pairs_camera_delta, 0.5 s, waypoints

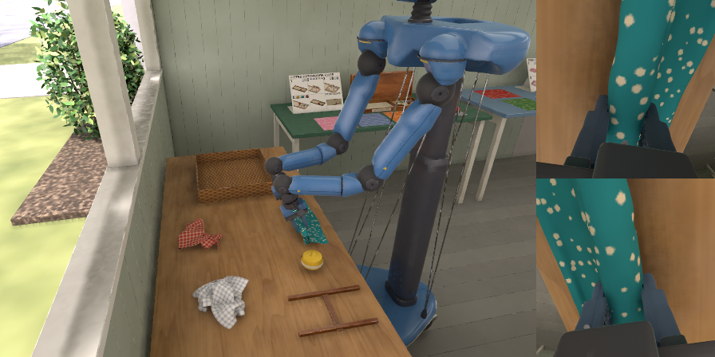R 101 124 1638, 35 79 51, -91 40 0, 32. L 136 198 1499, 35 79 51, 91 -41 0, 32. Base. Camera 929, -2 -88 -48

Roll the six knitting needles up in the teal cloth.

R: position x=-2 y=-6 z=-4 rotation rx=+3.9 ry=+7.9 rz=-14.4 grip=-2 | L: position x=-1 y=-6 z=-3 rotation rx=+3.9 ry=+8.0 rz=-14.3 grip=-2 | base forward=+0 left=+0 turn_left=+0.0
